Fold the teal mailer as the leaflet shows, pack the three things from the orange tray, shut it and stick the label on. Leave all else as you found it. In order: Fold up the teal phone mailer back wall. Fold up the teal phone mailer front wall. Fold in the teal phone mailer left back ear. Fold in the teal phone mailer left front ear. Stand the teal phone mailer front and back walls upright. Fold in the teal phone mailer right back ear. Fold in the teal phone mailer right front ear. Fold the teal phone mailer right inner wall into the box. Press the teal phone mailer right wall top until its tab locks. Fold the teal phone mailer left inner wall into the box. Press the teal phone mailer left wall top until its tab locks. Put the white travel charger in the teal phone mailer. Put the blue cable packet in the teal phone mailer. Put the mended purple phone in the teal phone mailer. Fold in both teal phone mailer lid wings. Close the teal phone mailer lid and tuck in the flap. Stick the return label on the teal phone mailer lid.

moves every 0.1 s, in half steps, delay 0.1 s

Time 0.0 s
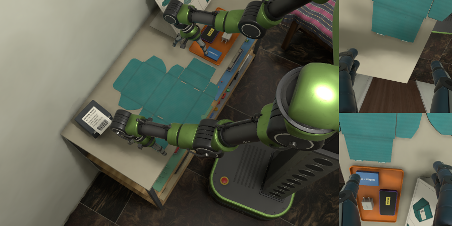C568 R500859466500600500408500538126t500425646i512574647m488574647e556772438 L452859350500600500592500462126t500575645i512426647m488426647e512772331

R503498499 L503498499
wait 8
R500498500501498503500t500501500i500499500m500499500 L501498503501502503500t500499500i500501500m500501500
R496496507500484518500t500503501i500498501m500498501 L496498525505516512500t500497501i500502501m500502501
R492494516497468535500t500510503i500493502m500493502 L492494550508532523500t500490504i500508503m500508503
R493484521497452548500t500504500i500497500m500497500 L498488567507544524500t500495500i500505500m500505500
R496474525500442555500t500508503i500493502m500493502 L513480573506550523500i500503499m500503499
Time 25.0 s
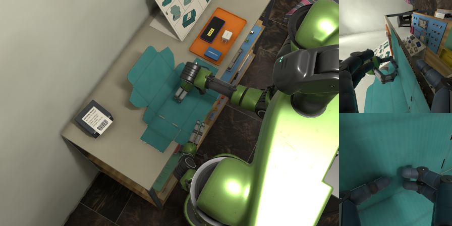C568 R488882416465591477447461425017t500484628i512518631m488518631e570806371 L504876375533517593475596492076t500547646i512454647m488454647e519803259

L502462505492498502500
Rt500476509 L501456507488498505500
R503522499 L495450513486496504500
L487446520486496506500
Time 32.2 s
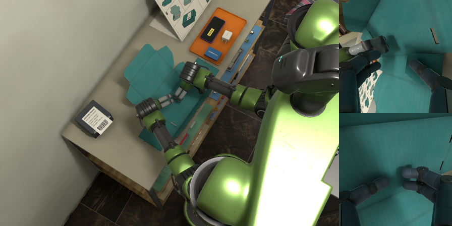C568 R488882416465591478447461425019t500482628i512518631m488518631e570806371 L469868404548569554422562490051t500534645i512466647m488466646e498802301

L507496402t500502500
L504492389t500502501
L505494385
L509496385
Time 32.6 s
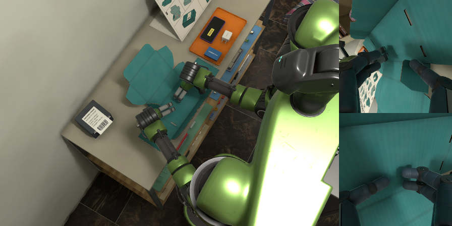C568 R488882416465591478447461425019t500482628i512518631m488518631e570806371 L470868389548569555422562490053t500536646i512466647m488466646e504805288

L516500384
L525504389
L536512394t500500499
L546520404
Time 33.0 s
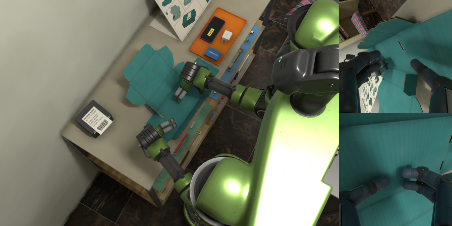C568 R488882416465591478447461425019t500482628i512518631m488518631e570806371 L472868371548569555422562490053t500536646i512466647m488466646e514806274

L563530420
L577536441
L576532481
L564518520
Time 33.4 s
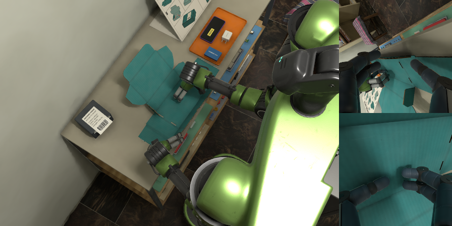C568 R488882416465591478447461425019t500482628i512518631m488518631e570806371 L482872358548569554422562490053t500536645i512466647m488466646e522804264

L537502545
L512488550
L488478548
L476472546
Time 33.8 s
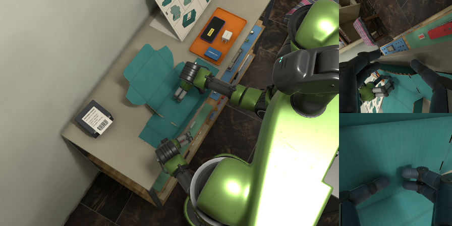C568 R488882416465591478447461425019t500482628i512518631m488518631e570806371 L488872364548569554422562490053t500536645i512466647m488466646e519804265

L475470552
L480470559t500499501
L494474567
Rt500475509 L506480569
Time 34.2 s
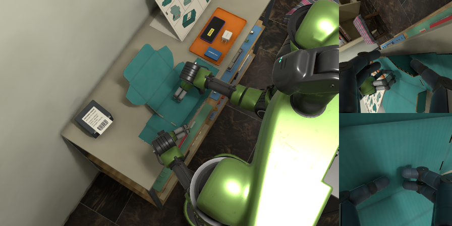C568 R488882416465591478447461425019t500482628i512518631m488518631e570806371 L484868371548569555422562490053t500536645i512466647m488466646e515805271

L520488565t500499500
L531496557
L539504546
L544510537
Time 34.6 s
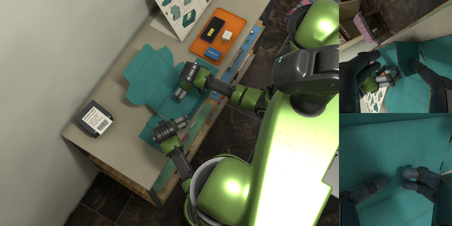C568 R488882416465591478447461425019t500482628i512518631m488518631e570806371 L487866381548569554422562490053t500536646i512466647m488466646e511806276

L545514526
L543516518
L533514511
L514508503
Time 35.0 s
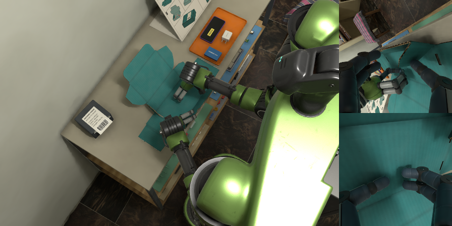C568 R488882416465591478447461425019t500482628i512518631m488518631e570806371 L494868385548569554422562490053t500535646i512466647m488466646e511806277

L467502489
L421496474
L388490454
L379482438
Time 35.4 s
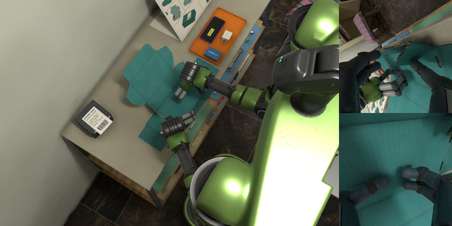C568 R488882416465591478447461425019t500482628i512518631m488518631e570806371 L488868383548569554422562490052t500535646i512466647m488466646e511806277

L392466422
L409454416499498497500t500502500i500498500m500498500
L433464430497482480500
L453484457496466460500t500504500i500496500m500496500
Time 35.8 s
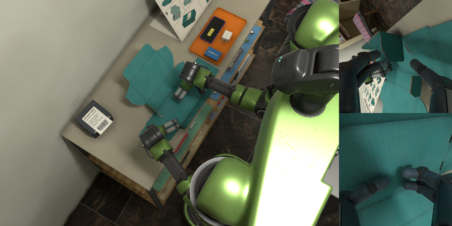C568 R488882416465591478447461425019t500482628i512518631m488518631e570806371 L472863371548568555423563489053t500536646i512465647m488465646e513806276

Rt500475508 L467504480494452443500
L472514492491446436500t500504500i500496500m500496500
L474516493488444433500t500503500m500497500
L475514496485444433500t500504500i500496500m500496500
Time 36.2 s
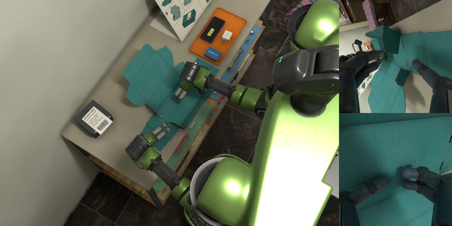C568 R488882416465591478447461425019t500482628i512518631m488518631e570806371 L466862367551556565449581472061t500540646i512461647m488462646e509806279

L481516497483444434500
L486518501481444433500t500504500i500496500m500496500
L493522505477444433500i500497500
Rt500476509 L500524509477446433500t500504500i500496500m500496500
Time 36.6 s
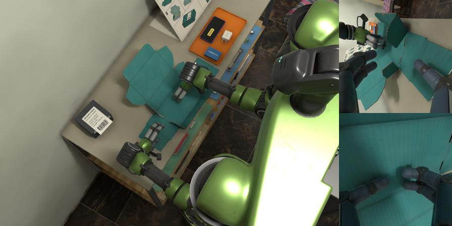C568 R488882416465591478447461425019t500482628i512518631m488518631e570806371 L463865366547543577492589455069t500544646i512458647m488458646e505805282

L503524511474448434500m500496500
L507526513471450435500t500504500i500496500m500496500
L506524514469452434500i500496500m500496500
L506526514468454433500t500504500i500496500m500496500
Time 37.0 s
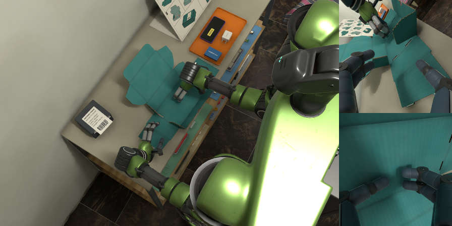C568 R488882416465591478447461425019t500482628i512518631m488518631e570806371 L463868368539539583536577447076t500547646i512454647m488454646e501805285

L506524514467456435500i500496500
Rt500477509 L506526514465458434500t500504500i500496500m500496500
L506524514465460434500
L506524514463462433500t500504500i500496500m500496500
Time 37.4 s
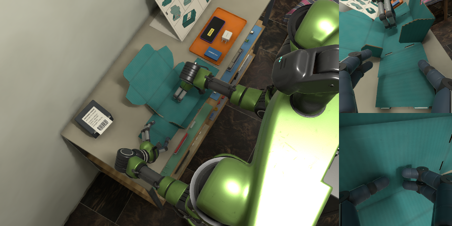C568 R488882416465591478447461425019t500482628i512518631m488518631e570806371 L464872370533541585572548449085t500551646i512449647m488450647e496804288

L506524514463464433500t500504500m500497500
L506522514464468436500
L503516511475478453500
Lm500499500
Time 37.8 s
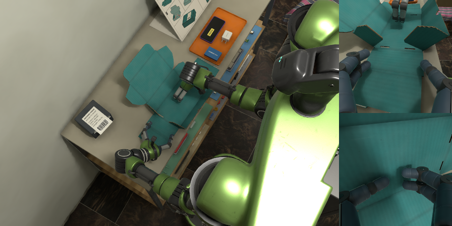C568 R488882416465591478447461425019t500482628i512518631m488518631e570806371 L464876372532546583591509460092t500555646i512446647m488447647e490802292

hold
hold
L501500503498500499500
hold
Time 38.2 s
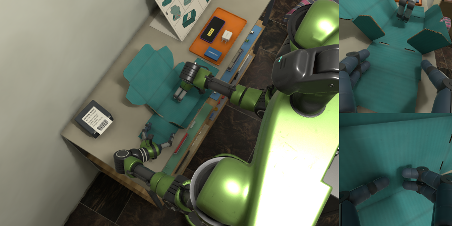C568 R488882416465591478447461425019t500482628i512518631m488518631e570806371 L465877372533546582593500463092t500555646i512446647m488446647e488802293

hold
Rt500477509
Li500499500m500499500
Lt500508499i500492499m500492499
Lt500524495i500476496m500476496
Lt500535489i500463489m500463489
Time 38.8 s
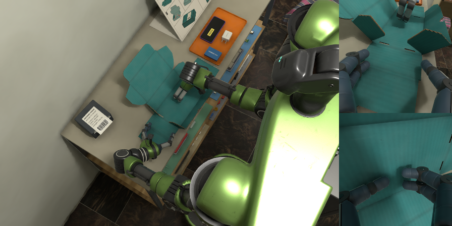C568 R488882416465591478447461425019t500482628i512518631m488518631e570806371 L464877372533547582593500463100t500559646i512442647m488442646e488802293

Lt500539482i500463485m500463485
Li500473485m500473485
Rt500478509 Li500485490m500485490
Lt500505496
